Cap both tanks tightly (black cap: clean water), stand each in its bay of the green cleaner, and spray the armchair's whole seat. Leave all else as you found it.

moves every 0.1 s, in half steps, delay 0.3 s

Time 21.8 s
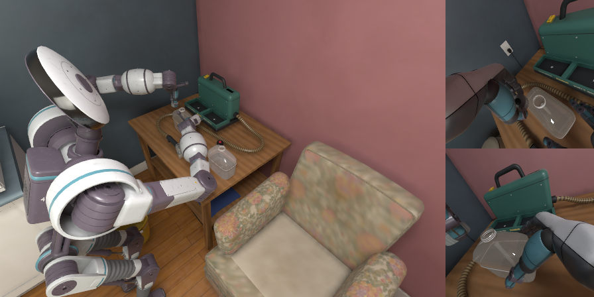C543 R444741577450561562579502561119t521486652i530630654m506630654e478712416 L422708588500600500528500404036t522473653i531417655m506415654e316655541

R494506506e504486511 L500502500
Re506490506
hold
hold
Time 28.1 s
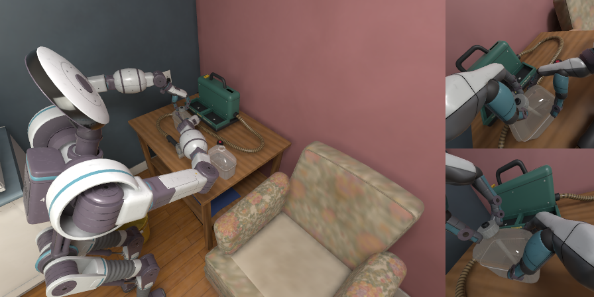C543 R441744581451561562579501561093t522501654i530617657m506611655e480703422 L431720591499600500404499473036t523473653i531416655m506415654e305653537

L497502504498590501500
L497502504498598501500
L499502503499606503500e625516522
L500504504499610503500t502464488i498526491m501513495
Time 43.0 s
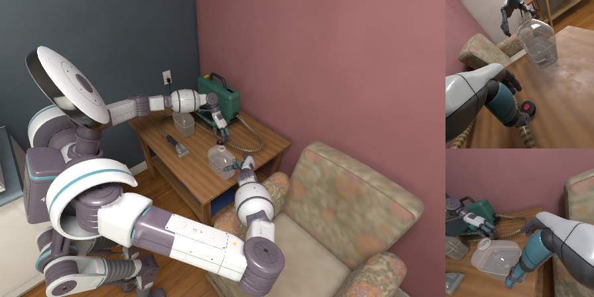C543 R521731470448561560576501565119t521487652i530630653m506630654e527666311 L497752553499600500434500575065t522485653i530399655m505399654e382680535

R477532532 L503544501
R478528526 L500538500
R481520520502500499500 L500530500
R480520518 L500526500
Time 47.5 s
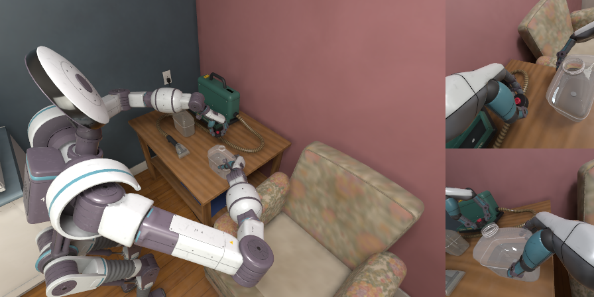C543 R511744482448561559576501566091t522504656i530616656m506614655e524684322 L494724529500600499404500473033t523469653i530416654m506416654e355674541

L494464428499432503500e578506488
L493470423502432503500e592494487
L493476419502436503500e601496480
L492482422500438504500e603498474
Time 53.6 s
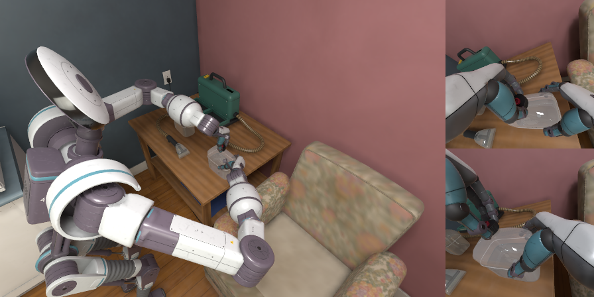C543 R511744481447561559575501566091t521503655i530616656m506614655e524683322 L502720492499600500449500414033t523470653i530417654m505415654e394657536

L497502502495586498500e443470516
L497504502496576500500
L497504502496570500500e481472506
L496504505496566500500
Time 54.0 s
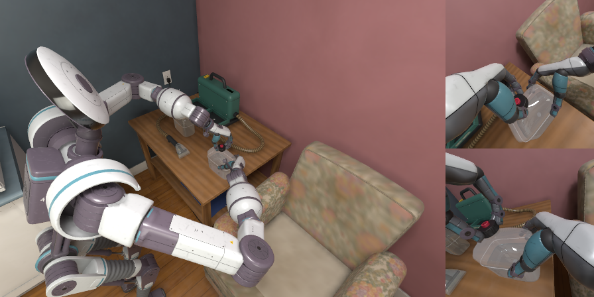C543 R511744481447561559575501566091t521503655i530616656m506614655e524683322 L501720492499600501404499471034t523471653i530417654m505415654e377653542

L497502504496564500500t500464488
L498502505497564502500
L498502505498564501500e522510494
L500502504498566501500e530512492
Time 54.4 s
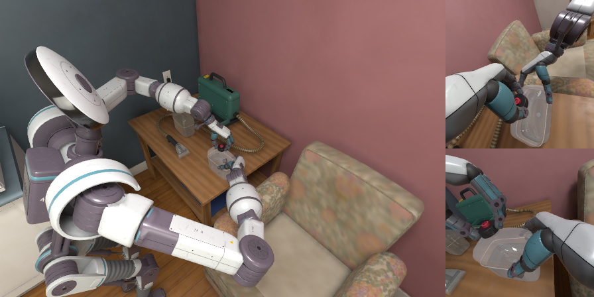C543 R511744481447561559575501566091t521503655i530616656m506614655e524683322 L501720491499600500403499523035t524471653i530416654m505415654e373647544

L500502504498572501500
L500502504499576503500
L501504506499586503500e571526476
L501504506499598503500
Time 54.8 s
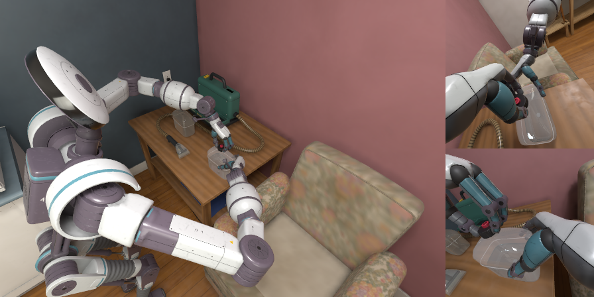C543 R511744482447561559575501566091t521503655i530616656m506614655e524684322 L500720492500600500427500569035t523471653i530416654m505415654e378651542

L503504505499606503500e605510459
L503504505501608502500
L505502504501598502500e600494453
L504502503502578503500t499464488
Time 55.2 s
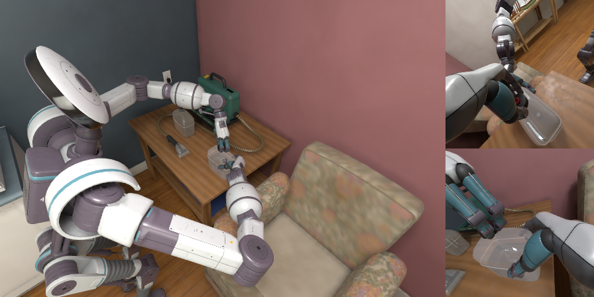C543 R511744482448561559575501566091t522503655i530616656m506614655e524684322 L500720493500600499483501599036t523471653i530415654m505414654e394656536

R500506500t499529500 L504502503502548503500
hold
hold
Lt500468490i499520494m501515495
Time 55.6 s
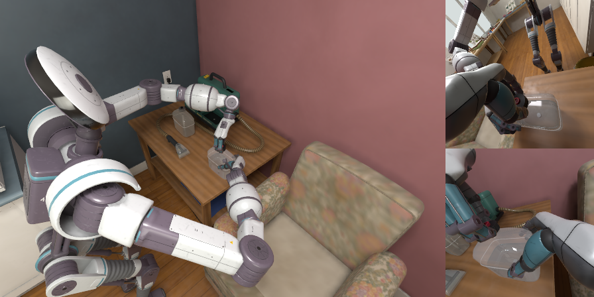C543 R511744482448561559575501566091t522503655i530616656m506614655e524684322 L500720493499600499544501590036t523471653i530416654m505414654e409656529

Lt500485497i499509498m501507498
Lt501500500i500499500m500501500
L504502500500502500500t500501500m500499500
hold
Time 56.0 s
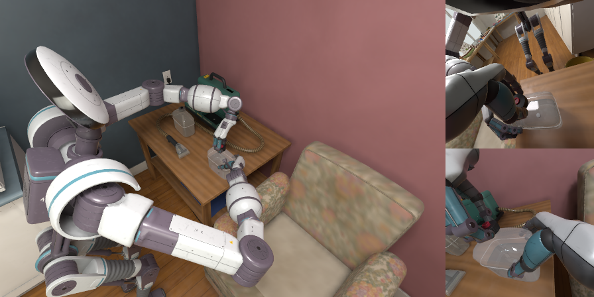C543 R511744482448561559576501566091t522503655i530616656m506614655e524684322 L500720494499600500548501588036t522471653i530415654m505414654e410655529

Lt499500500i499500500m500499500
Lt499501500i500499500m500498500
Lt499506500i500495500m500495500
Lt499509500i500490500m501491500
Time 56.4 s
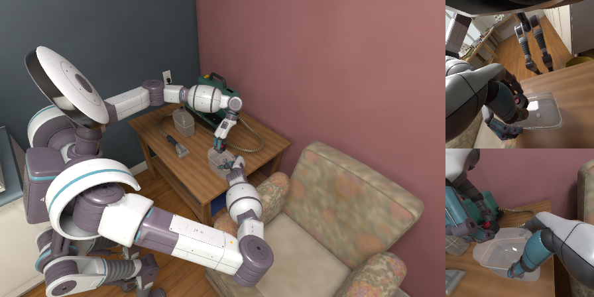C543 R511744482448561559575501566091t522503655i530616656m506614655e524684322 L500720493499600500549501587041t523474653i530413654m505412655e410656528

Li499488500m501492500
Lt499503500i499494500m501496500
Li500499500
L500500500500498500500i500502500
L500500500502470499500t500499500e477498516
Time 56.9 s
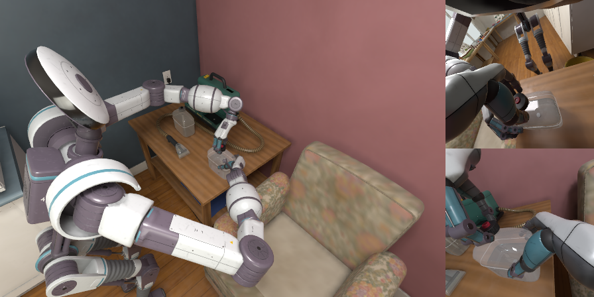C543 R511744482448561559575501566091t522503655i530616656m506614655e524684322 L500721493499600500549501587059t522482654i530401654m506403655e410656528

L499500498503432501500
L497500499500408500500e411502546
L496500500497400499500
L497498499499398498500e394492544
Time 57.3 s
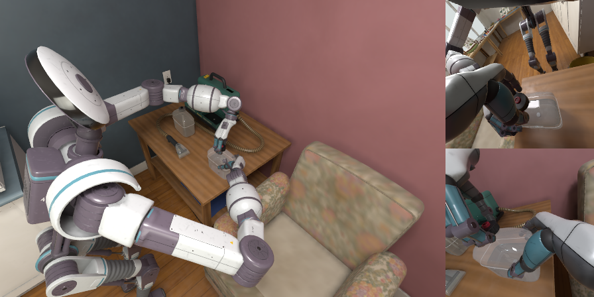C543 R511744482448561559575501566091t522503655i530615656m506614655e524684322 L501721493499600501536500593058t521482654i530403654m506402655e409655529

L501498497499398498500
L503498496498406497500e415474529
L501500497498418497500
L501498497498426497500
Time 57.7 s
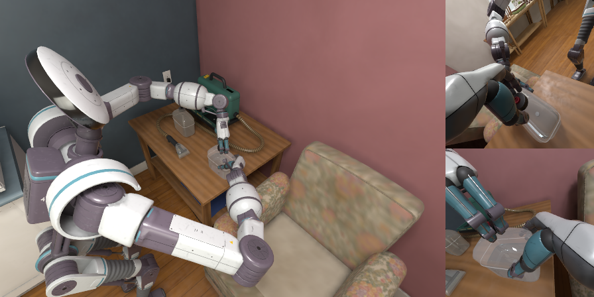C543 R511744482448561559575501566091t522503655i530615656m506614655e524684322 L500721493497600501466498594058t521481654i530403654m506402655e390655538

L501500497498432497500e463462512
L501500497501436497500
L502498499501438497500e478484506
L501500497499438498500
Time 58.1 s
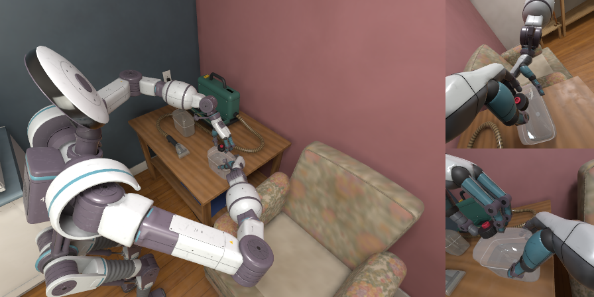C543 R511744482448561559575501566091t522503655i530615656m506614655e524684322 L500721492498600499420498560058t521481654i530403654m506402655e377649543

L500502500500438500500
L503500501502436499500
L504500500502432499500
L504500500503422501500e533514493
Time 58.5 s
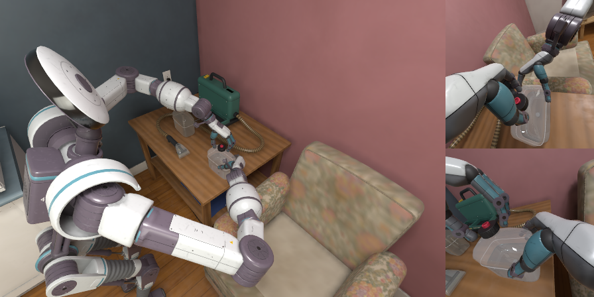C543 R511744482448561559575501566091t522503655i530615656m506614655e524684322 L500721492498600498401498513058t521481654i530403654m506402655e373645544

L503500501503414501500
L504500500504406500500e571518479
L505500502503402501500e587512471
L505500502504400503500
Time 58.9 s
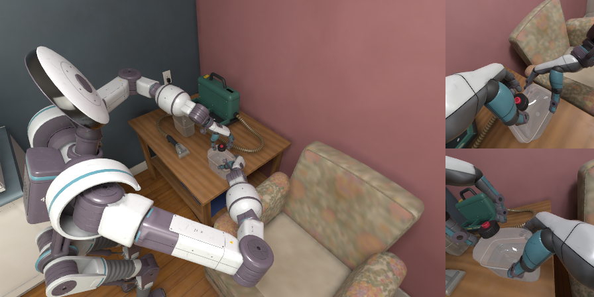C543 R511744482448561559575501566091t522503655i530615656m506614655e524684322 L501720492499600498405498468058t521481654i530403654m506402655e376647543

L504502503504402503500
L503500501505418504500e584518462
L501500502505440504500
L501498502504466503500
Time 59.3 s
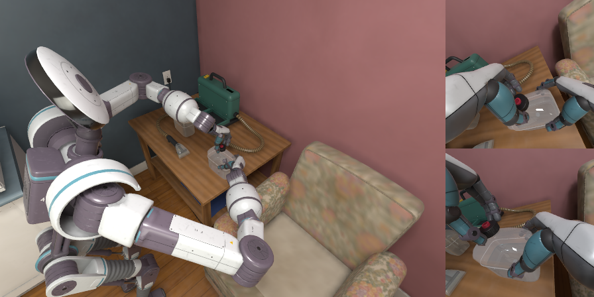C543 R511744482448561559575501566091t522503655i530615656m506614655e524684322 L502720493501600498456498410058t521481654i530403654m506402655e396652536

hold
hold
hold
Lt500496500i500504500m500504500
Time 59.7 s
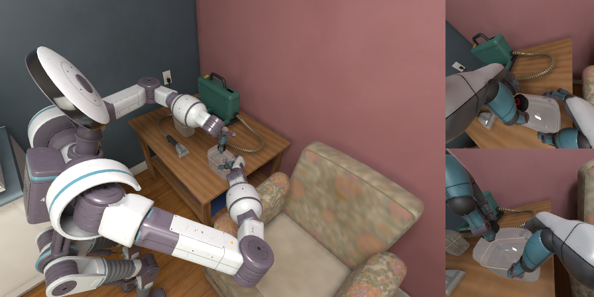C543 R511744482448561559575501566091t522503655i530615656m506614655e524684322 L502720493500600499483499401058t521481654i530403654m506402655e403654532

Lt500495500i500505500m500505500
Lt500495500i500505500m500505500
Lt500496500i500505500m500505500
Lt500496500i500505500m500505500
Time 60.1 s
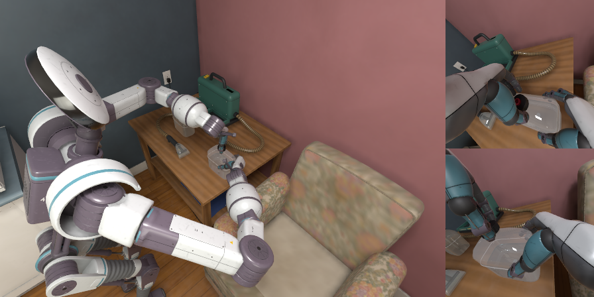C543 R511744482448561559575501566091t522503655i530615656m506614655e524684322 L502720493500600500483500401052t521478654i530406655m506406655e404654532

Lt500496500i500505500m500505500
Lt500501500i500505500m500505500
Li500505500m500505500
Lt500497499i501500500m500501499
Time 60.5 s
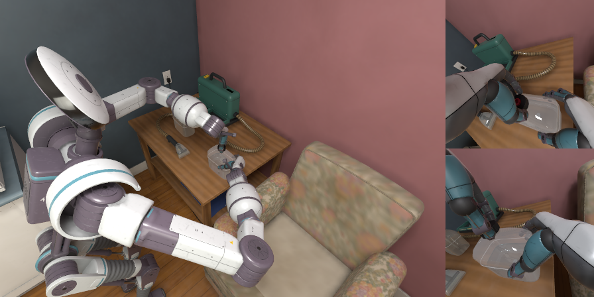C543 R511744482448561559575501566091t522503655i530615656m506614655e524684322 L502720493500600500483500402043t522475654i530412655m506411655e404654532

Lt501481496i500508498m500504498
Lt502468492i500516495m500508497
Lt503461488i499523493m500513496
L500502500500526500500t503466490i499520494m500512496
L500504500500568500500t502472493i499516496m500510497e442478531
L499504498497598499500
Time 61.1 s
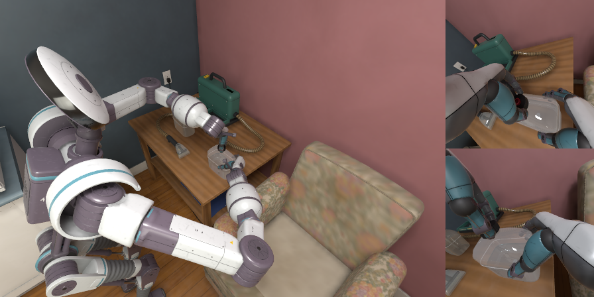C543 R511744482448561559575501566091t522503655i530615656m506614655e524684322 L502720493500600500483500402038t522473653i530415654m506413654e404654532

L497504499497608499500t502469491i500518495m501510497e397478542
L497504499497606499500t502465489i500521493m501512496
L497504499496602497500t502463488i500522493e411480530
L497504499496594497500
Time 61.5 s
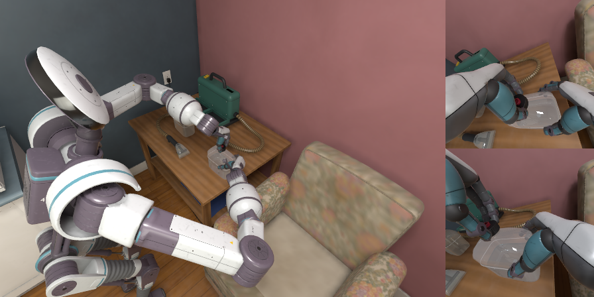C543 R511744482448561559575501566091t522503655i530615656m506614655e524684322 L502720492499600500438499422037t522472653i530415654m505414654e390650539

L498504501495582498500e451472514
L499504503496574500500e470468508
L499504503496568500500
L499504503497564499500e492486502
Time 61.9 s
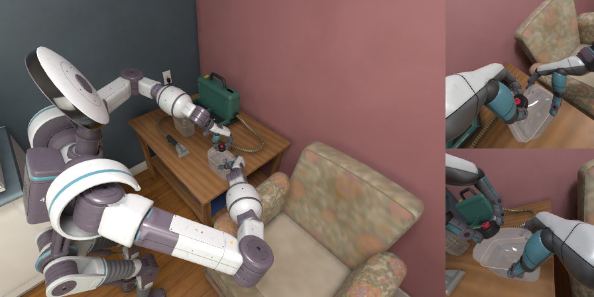C543 R511744482448561559575501566091t522503655i530616656m506614655e524684322 L501721492498600501404499473036t522472653i531416654m505414654e378647543

L499504503497560499500
L501502502497560499500
L502502503496562500500e511546496
L502502503497566502500e520578491
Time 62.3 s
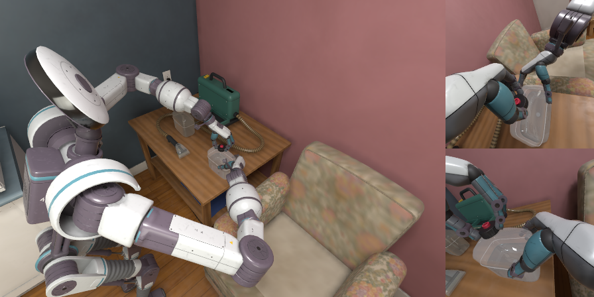C543 R511744482448561559575501566091t522503655i530616656m506614655e524684322 L501721492499600500403499523036t522472653i531416654m505414654e374641543

L502504503498570501500e528600484
L501504502498576501500e545588477
L502504503498586501500
L502504503499596503500
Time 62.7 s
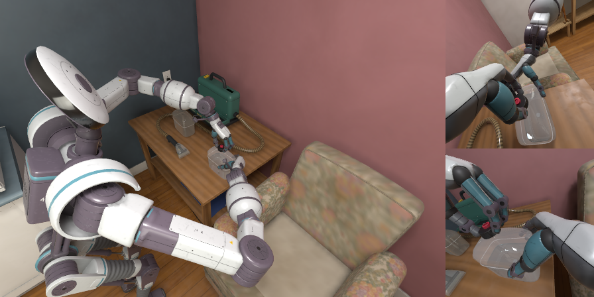C543 R511744482448561559576501565091t522503655i530616656m506614655e524684322 L500721492499600500426499567036t522472653i531416654m505414654e377655542

L502504503501604502500e602508461
L502504503501602502500
Rt499528500i499479501m501486500 L503502501499586503500e589490462
L503502501499560503500t497465489m502512496
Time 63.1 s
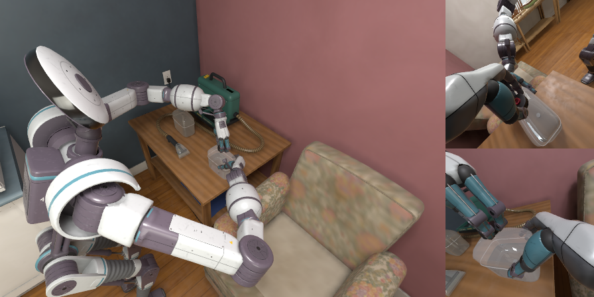C543 R511744482448561560576501565091t522503655i530615656m506614655e524684322 L500721493499600500480500598036t524471653i531416654m505414654e393663536

L500502500502532503500
Lt488467489i499524493
hold
Lt485467489i499524492
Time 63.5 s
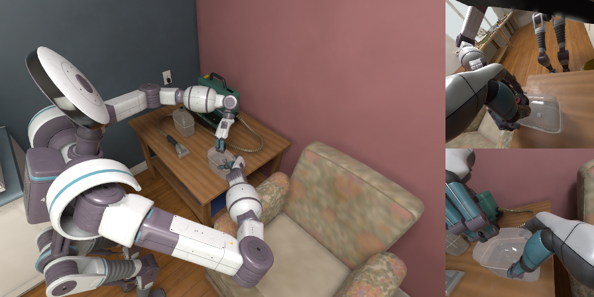C543 R511744482448561560576501565091t522503655i530615656m506614655e524685322 L501721493500600499529501596033t532470653i530415654m505417654e404662531

Rt498518501i499488501m500492500
Rt500503500i500498500m500499500 Lt484467488
R500504500t500500501i500501500m500501500
Rt500500501 Lt483467488
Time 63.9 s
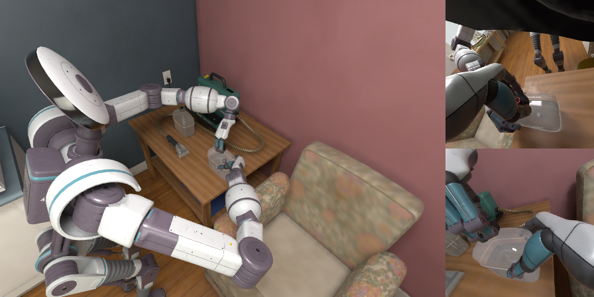C543 R511744482449561560576500565091t523502655i530615656m506613655e523686321 L500721493499600500532500595033t532470653i529415654m505417654e405662530

Ri500501500m500501500
Rt499505501m500501500 Lt484466488i501523493
Rt499504501i500501501m500504500
Rt498497499i500505500m500511500 Lt483466488
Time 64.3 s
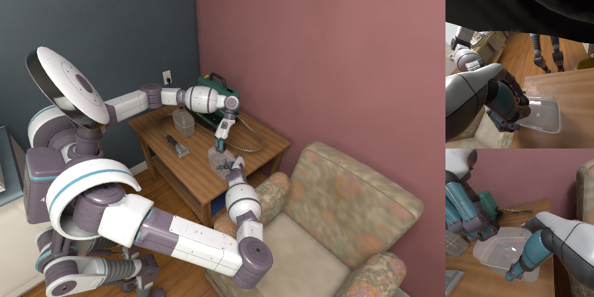C543 R511744481448561560576501565101t523495654i530617655m506615655e524685321 L500721493499600500532500595034t530470653i529415654m505417654e405661530

Rt498494498i500507499m500515499
Rt497494498i500510497m500510499 Lt483466488
Rt498497499i500507498
Ri500503499
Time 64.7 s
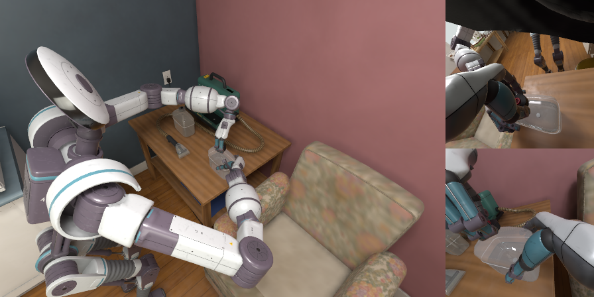C543 R510744481448561560576501565109t523492654i530622656m506621655e524685321 L500721493499600500531500595034t528471653i530416654m505416654e405661530

Lt496464489i499518494
Rt502506502
Rt502507502 Lt501464489m502514496
Rt502507502
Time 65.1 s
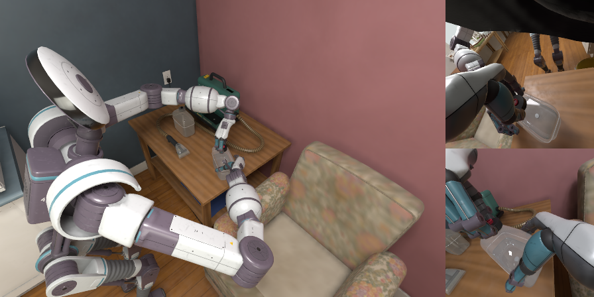C543 R510745481447561559575501566119t519480650i530630653m506631654e524684321 L500721493499600500532500595035t514472652i530420653m506413654e405661530

Rt503507502
Lt502464489
R506494499t503507502
R513486490t503507502 Lt503463489
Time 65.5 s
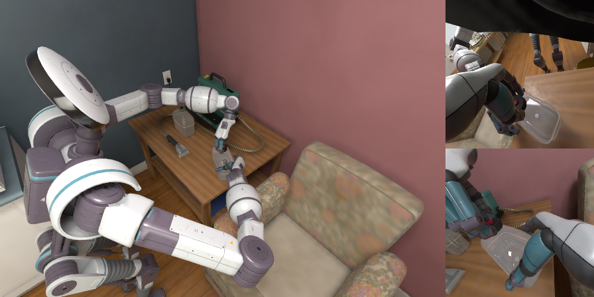C543 R511745481447561559575501566119t520483650i530630653m506631654e524684322 L500721493499600500532500595035t514473652i530420653m506413654e406661530

R523474480e512454484 L498498497
R537458463t502507502e517430472 L498486497t504463489
R545442449t502507502e515418457 L497468499500502500500
R539436434497502499500t502506501e508420445 L496440505500498500500t506464489i499517494
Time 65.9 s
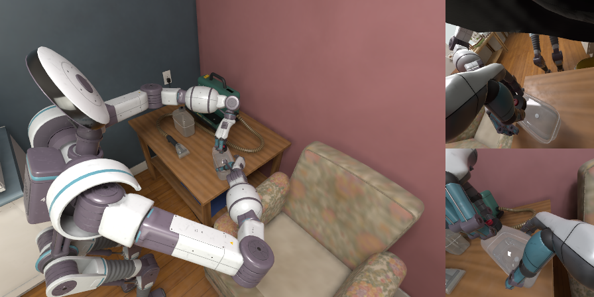C543 R512743480447561559575501566119t522486651i530630653m506631654e525681320 L501721493499600500533500595035t515473653i530420654m506413654e406661530

R526428423496506497500t499498500e496428424 L494414517500490500500
R506424409494508497500t498494499 L488400536500476500500t509465489m500516494
R491420399494510497500 L480402555500464500500
R485418396493512495500 L478408567502456499500t509464489e432460534
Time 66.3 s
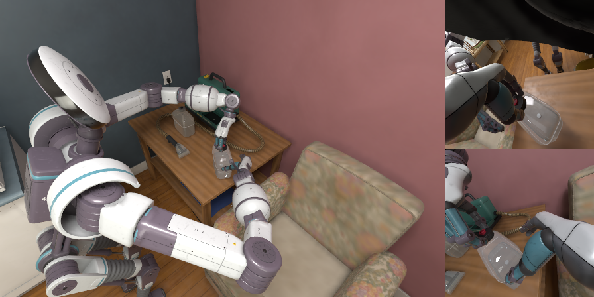C543 R520732469449562560576501565117t524493653i530630653m506631654e526666308 L500714494498600500532501595035t513472652i531419654m507412655e404657531

R485420396493512495500t500499500 L475414574502452499500e429460533
R485420400493512495500 L475412574500450500500e427460530
R487428408494510497500 L475412574500450500500e430458526
R488442426494508497500 L476412571499450498500t507464489e432460522
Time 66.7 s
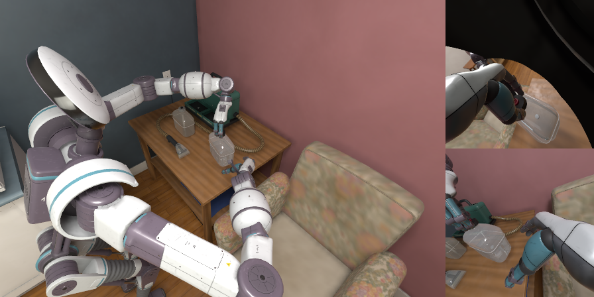C543 R519716448456566561582501558119t522487652i530630653m506631654e518656285 L497696506498600500506500600035t517472653i531419654m506413655e392649538

R493460447496506497500 L477412573499450498500e435462518
R496476472497502499500 L478414575502452499500e437460515
R498492488 L476420576502452499500e441462513
L475426578500450500500e441466510
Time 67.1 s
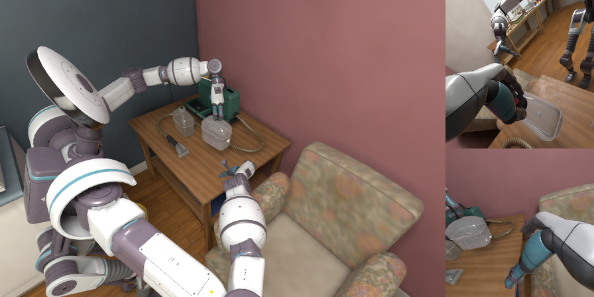C543 R517702431463570561586501551119t522486652i530630653m506631654e509648270 L491679521498600499469500595035t519471653i531418654m506413655e378642543

L473434582500450500500e445468508
R499498498 L471446587502452499500e441474506
L469462591502452499500e446480505
L468472598502450499500e447484504
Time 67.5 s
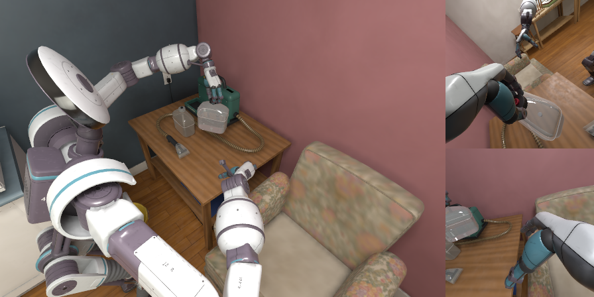C543 R517701429464571561586501550119t522486652i530630653m506631654e508647268 L487666535498600499442500581035t520471653i531418654m506413655e369636544

Re499504498 L467482601502450499500t506465489i498520493e449490503
L466490602502452499500e453492501
Re499500498 L465490605503452501500e457492501
Re500500500 L465494605503450501500e463494500
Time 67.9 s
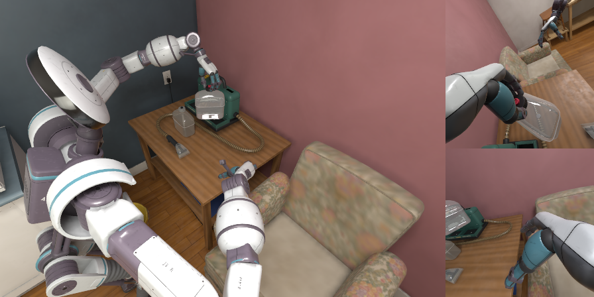C543 R517700429463571561586501551119t522486652i530630653m506631654e508648268 L480659557499600498414500552035t520471653i531418654m506413655e356632546

Re500498500 L467492604504450500500e468494500
L464492603504450500500e475488500
Re500500500 L466498602503452501500e478492498
L468504598502452499500e483494498
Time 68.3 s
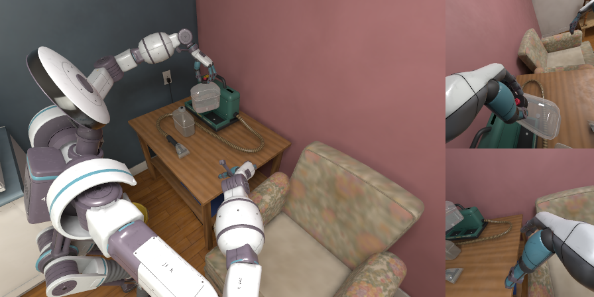C543 R517700429463571561586501551119t522486652i530630653m506631654e508648268 L474659577499600498403499523035t523472653i530418654m506414654e350631546

L469516596503450501500e488500500
L470530593503450501500t502464488m501513495e488500500
L470542590504450500500
L472548585504450500500
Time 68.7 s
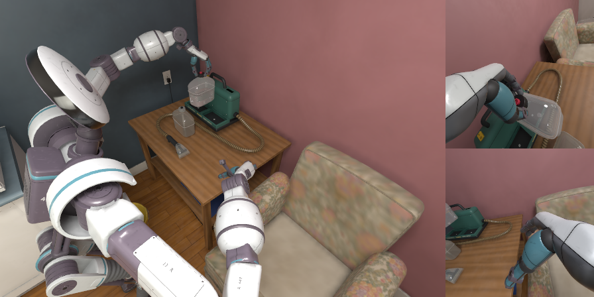C543 R517700429463571561586501551119t522486652i530630653m506631654e508647268 L466660601499600497401499483035t523472653i530418654m506414654e345630546

L475552581504452500500
L474560579504452503500
L473562582504450503500e516512500
L475562581503450501500e526512501
